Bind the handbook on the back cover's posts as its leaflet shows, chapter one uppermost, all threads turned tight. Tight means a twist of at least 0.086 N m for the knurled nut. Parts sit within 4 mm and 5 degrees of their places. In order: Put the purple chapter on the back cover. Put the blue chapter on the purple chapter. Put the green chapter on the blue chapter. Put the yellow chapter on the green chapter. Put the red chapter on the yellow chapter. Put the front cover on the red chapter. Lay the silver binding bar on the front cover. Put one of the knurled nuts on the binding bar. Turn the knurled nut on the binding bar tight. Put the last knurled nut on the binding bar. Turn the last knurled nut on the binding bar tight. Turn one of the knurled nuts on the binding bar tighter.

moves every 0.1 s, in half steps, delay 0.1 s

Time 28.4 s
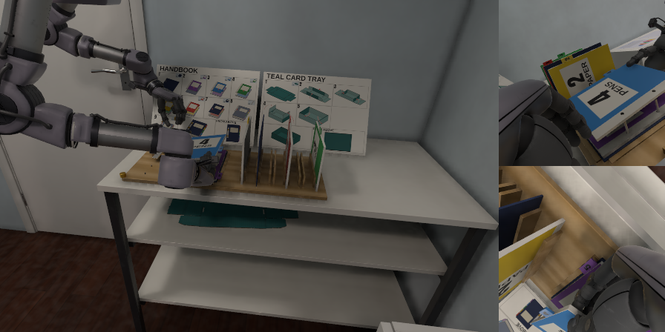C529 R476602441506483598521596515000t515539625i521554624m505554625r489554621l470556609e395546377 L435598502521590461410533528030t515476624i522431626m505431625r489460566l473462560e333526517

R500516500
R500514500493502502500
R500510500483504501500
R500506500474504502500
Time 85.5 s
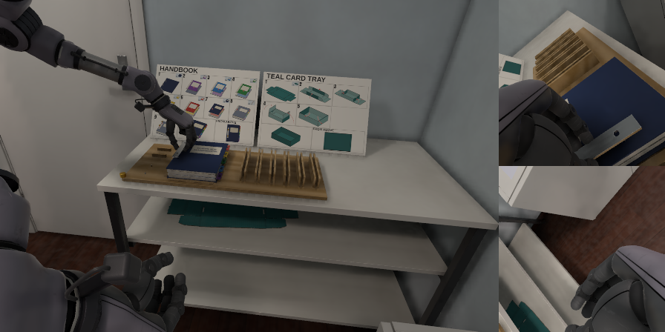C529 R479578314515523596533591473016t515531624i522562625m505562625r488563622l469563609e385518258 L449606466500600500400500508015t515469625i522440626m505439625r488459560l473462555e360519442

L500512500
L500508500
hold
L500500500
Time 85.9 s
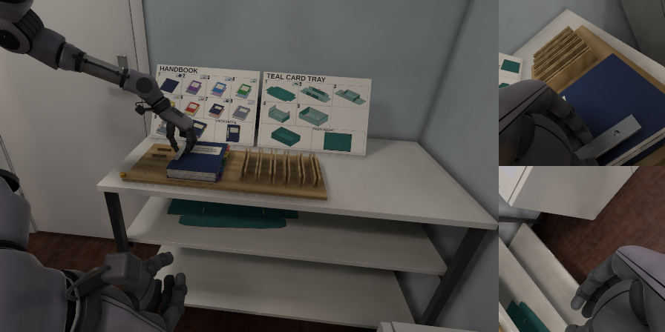C529 R479578314515523596533591473016t515531624i522562625m505562625r488563622l469563609e385518258 L449608466500600500400500508015t515469625i522440626m505439625r488459560l473462555e361520441

hold
Lt501495499i500503499l500500499
Lt500498500i500501500m500501500l500500499
Lt500501500i500499500m500499500l500500501
Ll500500501
Lt500501500i500499500m500499500
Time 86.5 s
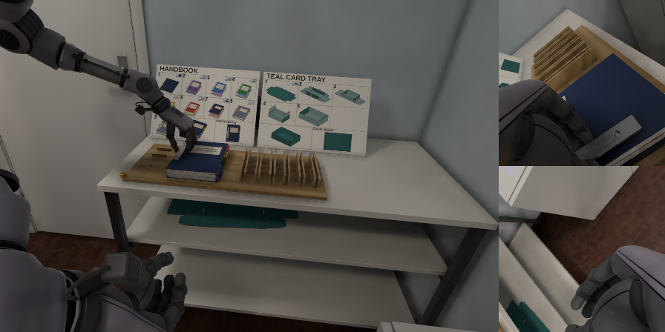C529 R479578314515523596533591473016t515531624i522562625m505562625r488563622l469563609e385518258 L449608466500600500400500508016t514470625i522439626m505438626r488459560l473462554e361520441

Lt500501500i500499500m500498500
Lt500503500i500496500m500497500
Lt500505500i501493500m500495500r500500502l500500501
Lt500503500r500501504l500501503
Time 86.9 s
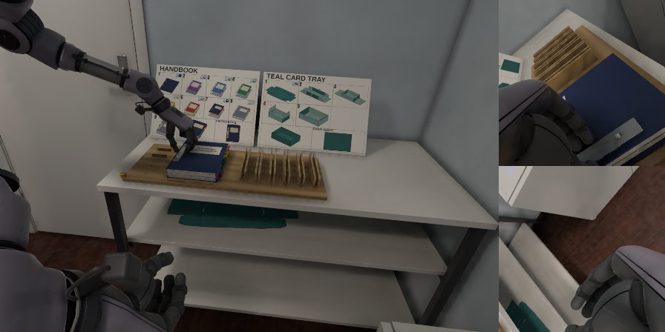C529 R479578314515523596533591473016t515531624i522562625m505562625r488563622l469563609e385518258 L449608466500600500400500508020t514471625i522437626m505436625r488459560l473462555e361520441

Lr500501504
Lt501500500i500499500r500500503l500501503
Lr500500502
L500496500l500500501
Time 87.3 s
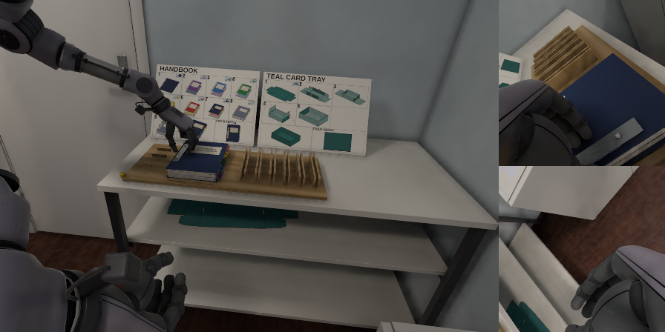C529 R479578314515523596533591473016t515531624i522562625m505562625r488563622l469563609e385518258 L449608466500600500400500508027t515474625i522431626m505432625r489460565l473463559e361520441

L500472500
L500448500
L500456500
hold
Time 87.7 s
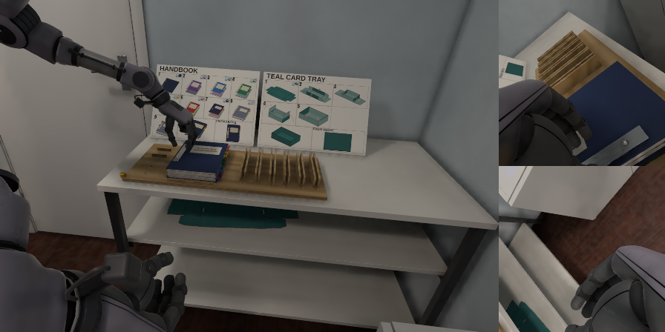C529 R479578314515523596533591473016t515531624i522562625m505562625r488563622l469563609e385518258 L449601466500600500400500508027t515474625i522431626m505432625r489460566l473463559e358517444

hold
hold
hold
hold
Lt500501500i500499500
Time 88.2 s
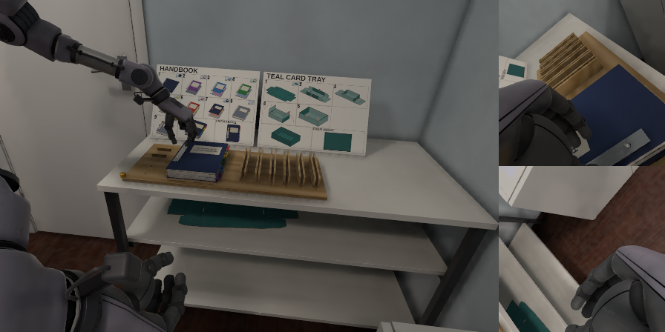C529 R479578314515523596533591473016t515531624i522562625m505562625r488563622l469563609e385518258 L449600466500600500400500508028t515474625i522431626m505432625r489460566l473463559e357516445

Lt500509501i501490502m500508494
Lt499522502i502477502m500519478
Lt500532499i503472500m500521463
Lt500529497i502475497m500513461
Lm500505472
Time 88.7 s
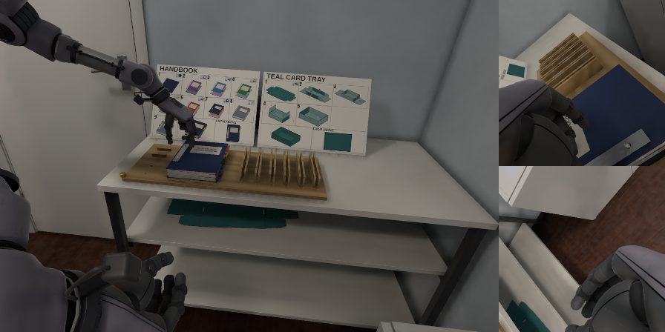C529 R479578314515523596533591473016t515531624i522562625m505562625r488563622l469563609e385518258 L449600466500600500400500508049t514495627i524410628m505451603r489460566l473463559e357516445

Li501493498m500502489
Lm500501494
hold
L491502495500490500500t500493502i500502501m500500498
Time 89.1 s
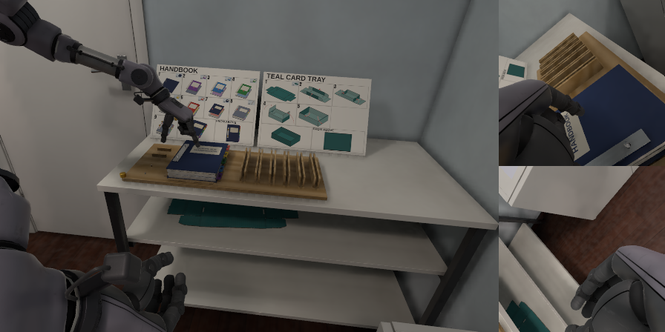C529 R479578314515523596533591473016t515531624i522562625m505562625r488563622l469563609e385518258 L449600466500600500400500508071t515512623i526395625m505456576r489460566l473463559e357516445

L461506479500460500500t500489502i499506501
L433510461500432500500t500487501i499509501
L420510449500420500500t500488497i499510500
L422508449501416498500t500491494i499510498
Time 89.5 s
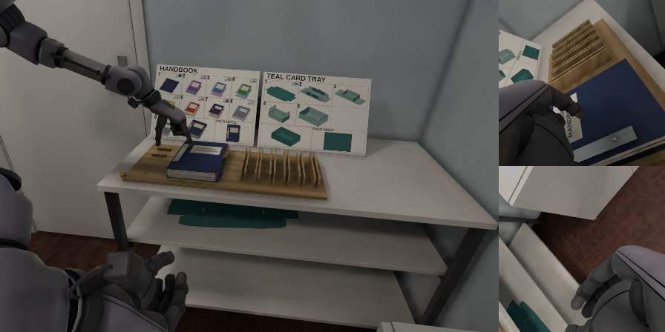C529 R478578314515523596533591473016t515531624i522562625m505562625r488563622l469563609e385518258 L440602461500600499403499476055t515500625i525403626m505456574r489460566l473463559e347517429

L418510448502410501500t500491490i499510494
L407514442502402501500t500491487i499510489
L406514440503398499500t500490489i499510486
L400516440501392498500t500490494i499509490
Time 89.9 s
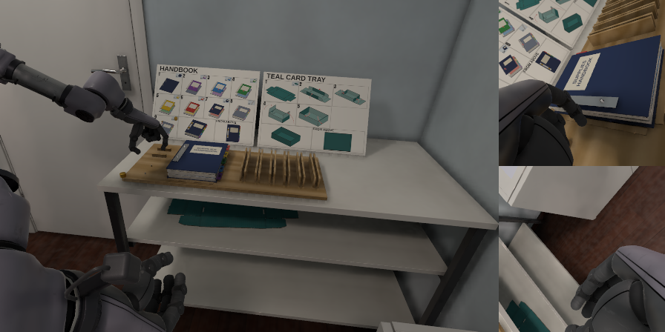C529 R479578314515523596533591473016t515531624i522562625m505562625r488563622l469563609e385518258 L423603450500600500437499422035t515487612i524418617m505456574r489460566l473463559e340516404

L409522445500402500500t500490498i499509495
L438534463502434501500i499510499
L464538480501462503500i499505500
L487524494499484502500i499504500
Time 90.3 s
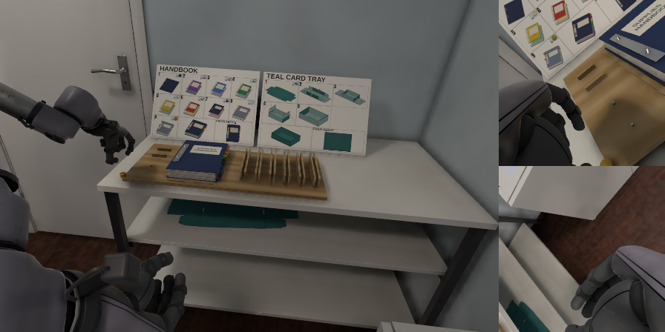C529 R479578314515523596533591473016t515531624i522562625m505562625r488563622l469563609e385518258 L407609441501600500490500401018t515476609i523430610m505456574r489460566l473463559e342516390

hold
L500502500t500499500
Lt500502499i500502499
L502508501t500502500i500501500
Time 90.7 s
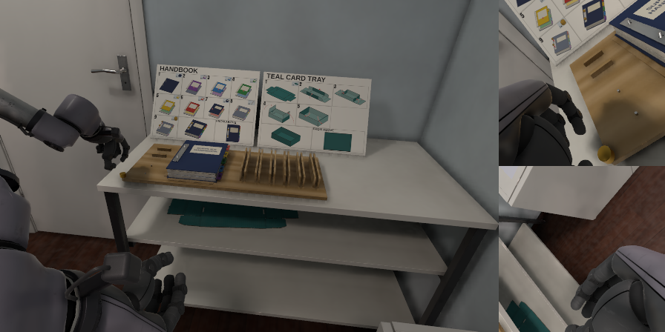C529 R479578314515523596533591473016t515531624i522562625m505562625r488563622l469563609e385518258 L406611440500600500494500400015t515475609i523432610m505456574r489460566l473463559e343516390

L510524501t500501500
L514536502t501496499i500504499m500500499r500500499l500500499
L510536503t500499500i500499500m500500499r500500501l500500501
L504530501t500499500i500499500m500501500l500500501
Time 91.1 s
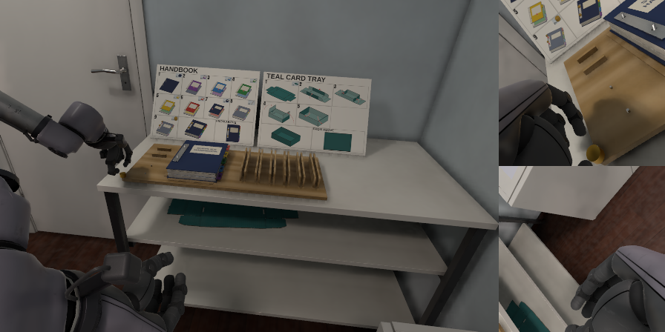C529 R479578314515523596533591473016t515531624i522562625m505562625r488563622l469563609e385518258 L408617441500600500494500400013t516474608i523435609m505456574r489460565l473463559e347519391

L500528500m500500501r500500501l500500501
L500522500
L500512500
hold
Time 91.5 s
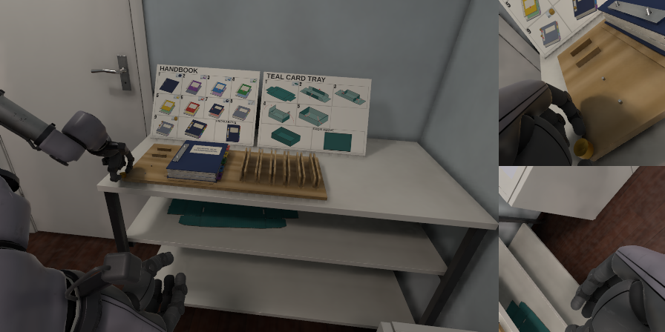C529 R479578314515523596533591473016t515531624i522562625m505562625r488563622l469563609e385518258 L408621441500600500494500400014t516475608i523434609m505457575r489460566l473463560e349521392

hold
Lt500497500i500502500
Lt500495500i500504500
hold
Lt500497500i500504501
Lt500498500i500504501
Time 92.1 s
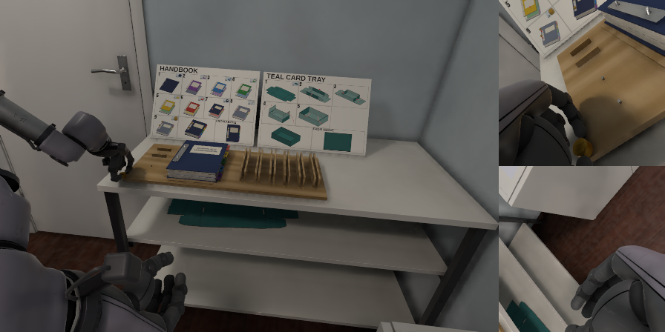C529 R479578314515523596533591473016t515531624i522562625m505562625r488563622l469563609e385518258 L409621441500600500494500400009t516471608i522437609m505456575r489460566l473463560e349521392

Lt500498500i500504501
Lt500502500i500505500
Lt500500499i500501499m500500499l500500499
Lt501497498i500503498m500500497r500500498l500500498
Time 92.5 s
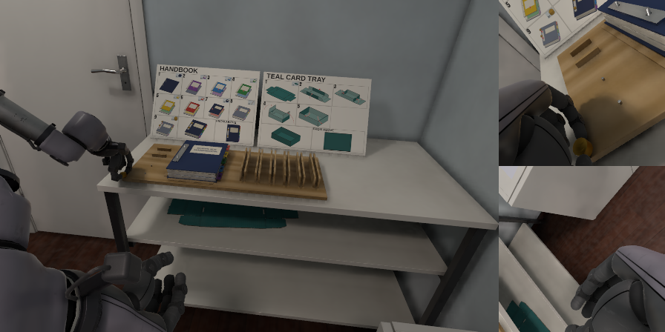C529 R479578314515523596533591473016t515531624i522562625m505562625r488563622l469563609e385518258 L409621441500600500494500400007t515471609i522441610m505456575r489460566l473463560e349521392

Lt501494498r500500497l500500497
Lt501494498i500504498m500500497r500500497
Li500504499m500500497r500500497l500500497
Lm500500497r500500497
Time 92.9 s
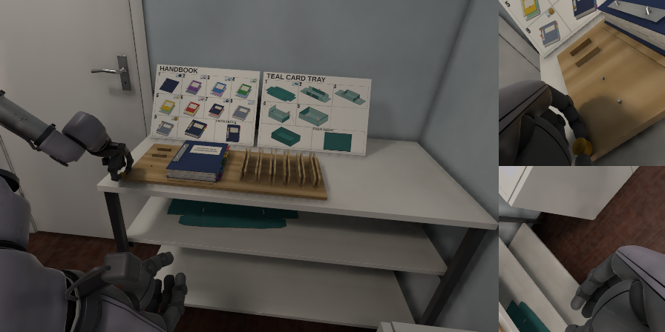C529 R479578314515523596533591473016t515531624i522562625m505562625r488563622l469563609e385518258 L408621441500600500494500400005t516469608i522441609m505456571r489460563l473463557e349521392

Lm500500497r500500497l500500498
Lm500500497r500500497l500500498
L500498500
L500488500t500496499m500500497r500499497l500499498
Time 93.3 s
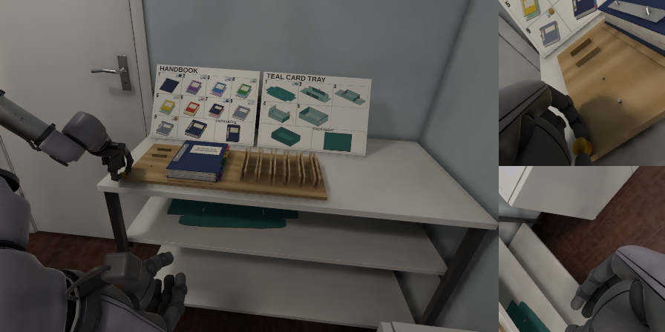C529 R479578314515523596533591473016t515531624i522562625m505562625r488563622l469563609e385518258 L408621441500600500494500400005t516469608i522441609m505456568r489460560l473463555e349521392

L500468500
L500440500m500500497r500499498l500499498
L507428504500492500500t501495499i500505498m500499498r500499499
L526434511500472500500
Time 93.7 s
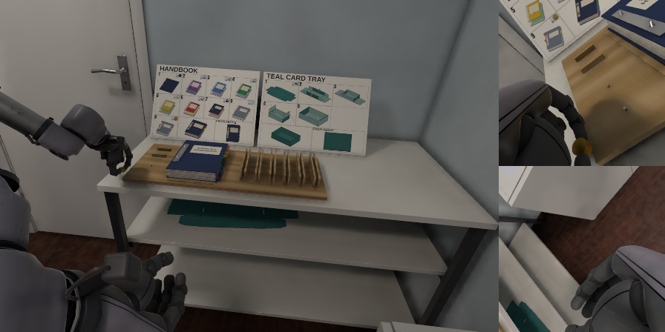C529 R479578314515523596533591473016t515531624i522562625m505562625r488563622l469563609e385518258 L408613441500600500494500400005t515469608i522441609m505456564r488459557l473461552e345518390

L549458518502448501500m500499499r500499499l500499499
L574482526502422501500
L588496533500402500500
L596502535500394500500
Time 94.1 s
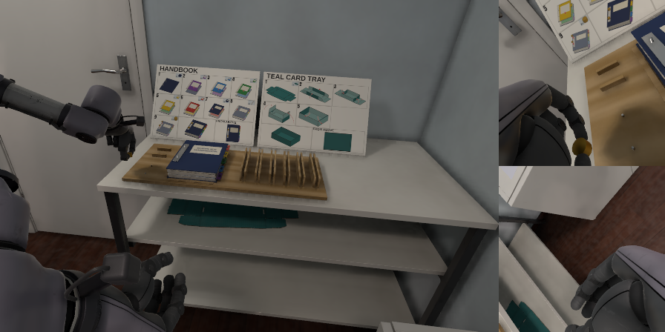C529 R478578314515523596533591473016t515531624i522562625m505562625r488563622l469563609e385518258 L416605444500600500527500404005t515468608i522441610m505455563r488458556l472461551e355524390

L596502535499394502500
L592502534499398504500
L590502533499400502500
L582506533499410502500
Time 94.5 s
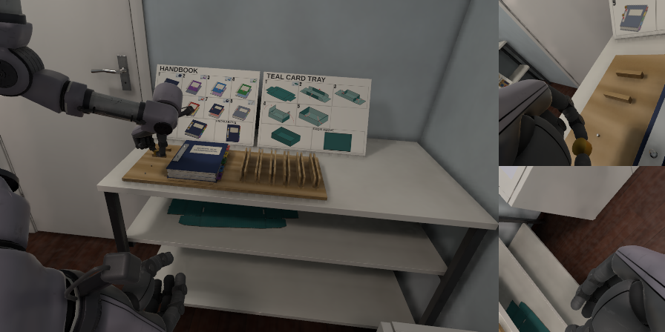C529 R479578314515523596533591473016t515531624i522562625m505562625r488563622l469563609e385518258 L438606452501600500589499454005t515468608i522441610m505455563r488458556l472460551e393536407

L559510526499432502500
L529506514499464502500
L508502502499488502500
L498500499
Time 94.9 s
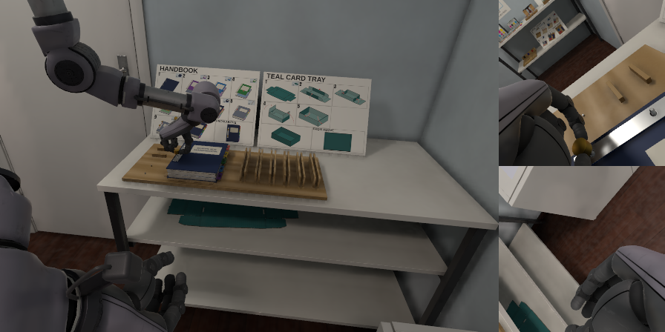C529 R479578314515523596533591473016t515531624i522562625m505562625r488563622l469563609e385518258 L448608456500600500600500493005t515468608i522441610m505455563r488458556l472460551e407535415

hold
hold
hold
L502500501
